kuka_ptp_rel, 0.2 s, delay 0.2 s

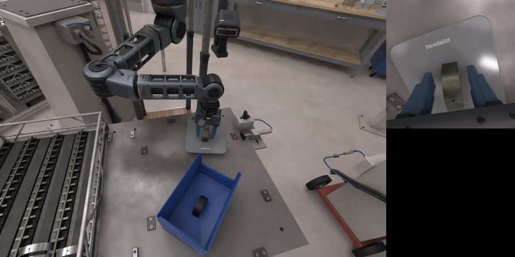R joints 48 84 -95 127 -103 91 103, 726 64 50, 8 -3 -100, -41 -91 -1, 52. Torso joints 349. Camera 1165 -127 610, -64 20 -74, 25 97 4

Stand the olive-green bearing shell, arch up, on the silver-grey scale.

PTP_REL {A1 -1.13, A2 3.65, A3 2.46, A4 4.64, A5 -1.32, A6 2.75, A7 5.22}
